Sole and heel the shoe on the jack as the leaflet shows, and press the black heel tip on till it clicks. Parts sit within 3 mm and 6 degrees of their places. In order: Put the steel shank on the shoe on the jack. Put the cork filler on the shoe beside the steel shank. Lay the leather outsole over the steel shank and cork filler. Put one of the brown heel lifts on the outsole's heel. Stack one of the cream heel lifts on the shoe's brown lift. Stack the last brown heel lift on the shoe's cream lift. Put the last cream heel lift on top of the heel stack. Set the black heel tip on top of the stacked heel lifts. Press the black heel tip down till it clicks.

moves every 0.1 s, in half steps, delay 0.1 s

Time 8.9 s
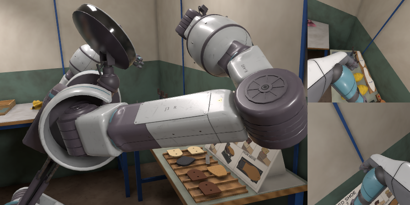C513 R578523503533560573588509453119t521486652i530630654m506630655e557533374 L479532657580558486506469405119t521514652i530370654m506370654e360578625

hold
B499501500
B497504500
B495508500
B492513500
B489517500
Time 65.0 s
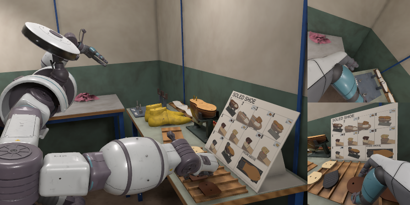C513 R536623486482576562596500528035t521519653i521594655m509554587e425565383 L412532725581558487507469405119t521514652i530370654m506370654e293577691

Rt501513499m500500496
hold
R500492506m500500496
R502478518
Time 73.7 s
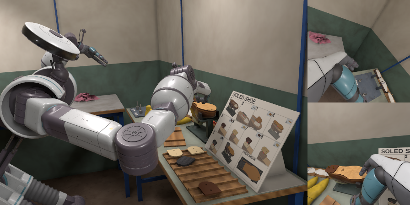C513 R546577572483576563597499526049t521511653i521605655m509554593e486574430 L412532725581558487506469405119t521514652i530370654m506370654e293577691

R486558406
R487570416
R489580426
R491590440
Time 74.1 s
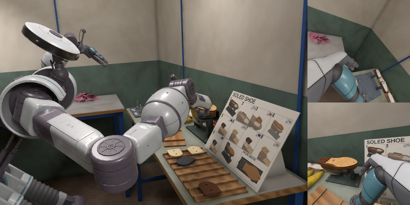C513 R543590551483576563596500526049t521511653i521605655m509554593e469578411 L412532725581558487506469405119t521514652i530370654m506370654e293577691

R493592454
R494586472e468516477
R496576484
R498560492
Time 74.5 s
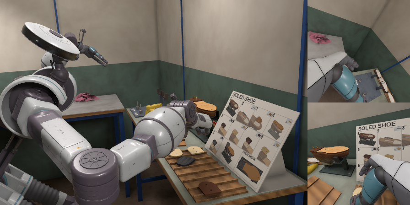C513 R542606543483576563596500527049t521511653i521605655m509554593e462581406 L412532725581558487506469405119t521514652i530370654m506370654e293577691

R498548496
R500526500
R500510500
hold
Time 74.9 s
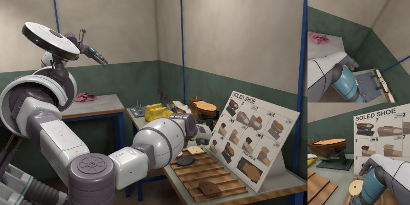C513 R541616542483576563596500527049t521511653i521605655m509554593e460584406 L412532725581558487506469405119t521514652i530370654m506370654e293577691

hold
R500502500
R502506500500500498500
R502512500
R502512500
